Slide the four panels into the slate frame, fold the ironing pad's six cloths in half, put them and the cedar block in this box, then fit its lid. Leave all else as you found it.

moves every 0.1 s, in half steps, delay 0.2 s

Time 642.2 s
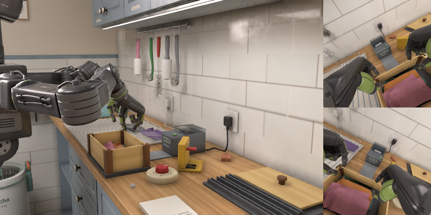C510 R471565527484596522590506542012t515528624i515565625m506544574r490540566l479539559e451527430 L457563557508596474409496458012t515472625i515435625m506457574r490460566l478461559e389528623

hold
R498498511 L498498511
R502498524 L501500522
R502498540502500498500t501505499i501495499m500500499r500500499l500500499 L504500538
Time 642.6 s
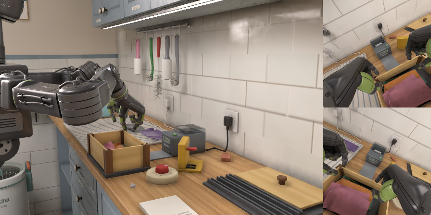C510 R470564527484596522591505542012t515528624i515565625m506544574r490540566l479539559e452527430 L456563557508596474409496458012t515472625i515435625m506457574r490460566l478461559e389528624

R502496550t500500501i500501500m499500500r500501500l501500500 L504498550500498498500i500499500
R502496562502498498500t500499501m500500501 L504496560499498496500
R503494572501498496500t500497501m500500501r500500501l500500501 L502496566501500496500
R504494576503500495500 L503498572
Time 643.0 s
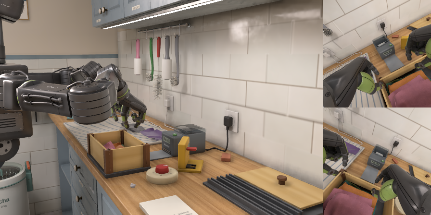C510 R471564538485596523590504543011t515529624i515565625m506544574r490541566l479539559e459528440 L458563567509596474410497457012t515472625i515434625m506457574r490460566l478461559e383529629

R504494576503500495500 L505498572502500498500t500501500i500499500
R504496576 L505496572501498496500
R504496574503498495500t500499500 L505496572e465500524
R504494574 L505498572499498496500e463500524
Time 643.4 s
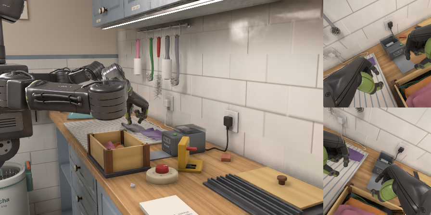C510 R473563553487596524590501543013t515527625i515566625m506544575r490540566l478539560e466529457 L459563581511596475410499457013t515473625i515434625m506457574r490460566l478461559e375531636

R506494576503500495500i500501501 L505498572e465502522
R508498574503500495500 L509500571502500498500e472502517
R513500571i500501500 L515498567501500496500e480502511
R526508563502500498500 L526508563
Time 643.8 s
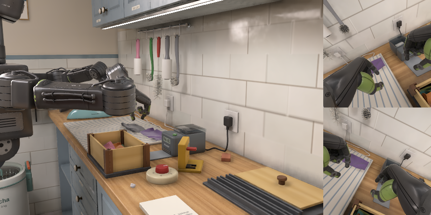C510 R475563572490596526590498544014t515527625i515567626m506544575r490540566l478539560e469530472 L462563599514596475410501456013t515473625i515433625m506457574r490460566l478461559e368531640

R538514559t500499500 L540514558t500501500i499499500
R545520554 L547518553
R549520551 L547520551i500499500
R549518551 L547520551
